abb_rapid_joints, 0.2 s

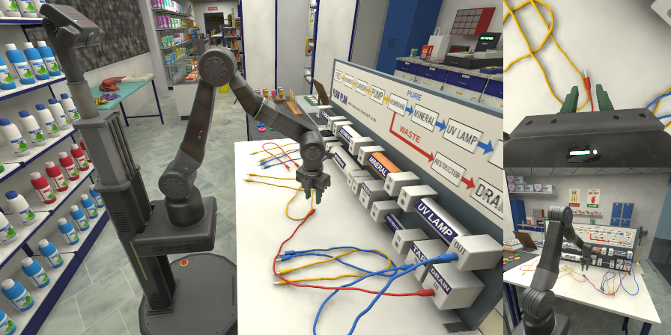R joints 6 33 88 9 52 -51, 553 -90 76, 13 11 -99, 64 -77 0, 33. Torso joints 387. Base. Camera 305 -789 635, 4 86 -51, 100 -7 -5
MoveAbsJ [6.1,33.4,87.7,8.9,52.2,-51.0], vmax, fine, tool0;
g_MoveTo 33.2;
Set_torso [387.2];
Set_base [0.0,0.0,0.0];

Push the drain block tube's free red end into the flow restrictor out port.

MoveAbsJ [6.9,35.2,87.2,13.7,49.2,-57.4], vmax, fine, tool0;
Set_base [-0.2,0.0,0.0];
